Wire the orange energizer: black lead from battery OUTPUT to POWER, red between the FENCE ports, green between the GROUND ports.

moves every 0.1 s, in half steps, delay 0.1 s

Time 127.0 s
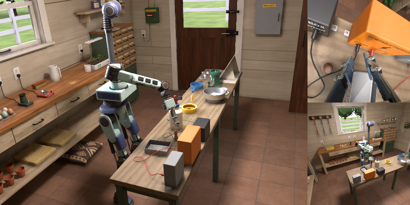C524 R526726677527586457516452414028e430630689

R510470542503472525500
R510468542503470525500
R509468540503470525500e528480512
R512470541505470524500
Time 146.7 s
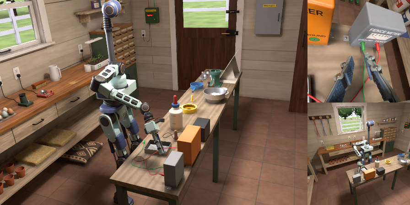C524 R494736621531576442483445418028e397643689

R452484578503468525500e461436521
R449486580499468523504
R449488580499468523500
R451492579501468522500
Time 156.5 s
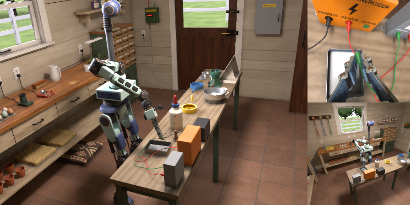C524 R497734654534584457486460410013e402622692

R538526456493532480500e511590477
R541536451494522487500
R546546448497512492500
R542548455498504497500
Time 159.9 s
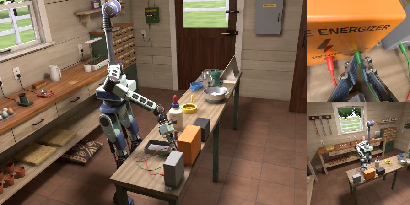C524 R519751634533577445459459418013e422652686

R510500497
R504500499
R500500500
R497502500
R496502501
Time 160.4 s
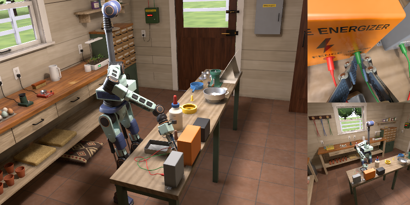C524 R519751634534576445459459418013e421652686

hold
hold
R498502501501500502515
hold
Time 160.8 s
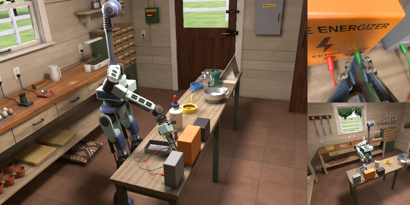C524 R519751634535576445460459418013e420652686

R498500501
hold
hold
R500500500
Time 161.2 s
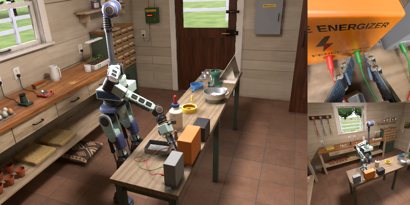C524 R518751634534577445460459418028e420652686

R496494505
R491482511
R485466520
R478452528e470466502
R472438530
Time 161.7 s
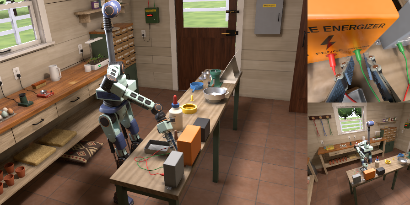C524 R516747636534576445460459418028e418648686

R464424526
R459424525500500500504
R453430524e447438518
R455444520501502502505e454450518
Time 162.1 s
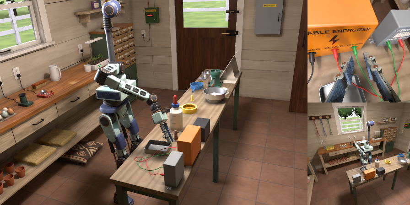C524 R509732643534576445460459418028e408636688

R461454518
R470466514
R480476509
R486486505
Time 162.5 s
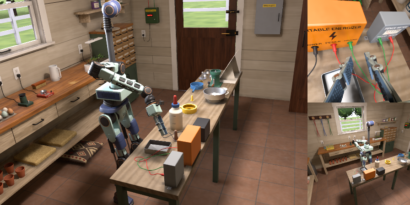C524 R500721647534576445459459418033e399625692

R494494502
hold
hold
hold
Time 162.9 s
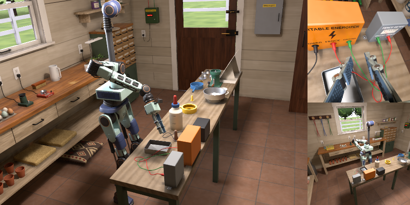C524 R499719647533577445459459418033e398624693

hold
hold
hold
hold
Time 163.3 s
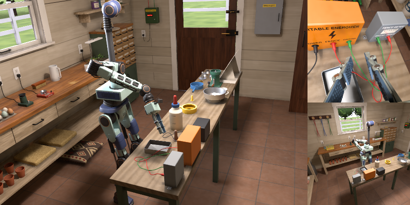C524 R499719647533577445459459418033e399624693

hold
hold
hold
hold
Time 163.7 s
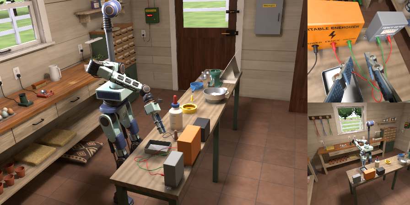C524 R499719647533577445459459418033e399624693

done
